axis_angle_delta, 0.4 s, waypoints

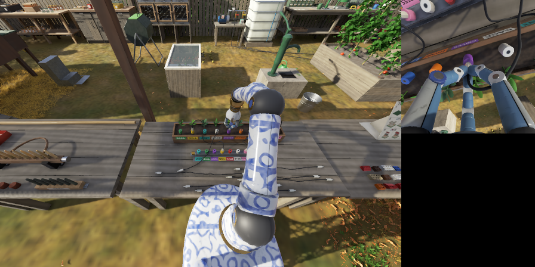R 616 -51 159, 1 0 -100, 74 67 1, 3, tips 0 -8 147, 7 4 147, -11 6 147. Base. Head 0 51. Camera 15 151 826, 63 0 -78, 0 -100 0

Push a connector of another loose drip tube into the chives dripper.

position: 0.0 0.0 -1.2; rotation: 0.15 0.77 -0.62 0.1; gripper: 0.0; thumb: 0.0 0.6 -0.3; index: -0.9 -0.5 -0.5; middle: 0.9 -0.5 -0.4
base: 0.0 0.0 0.0
head: 0.1 0.0
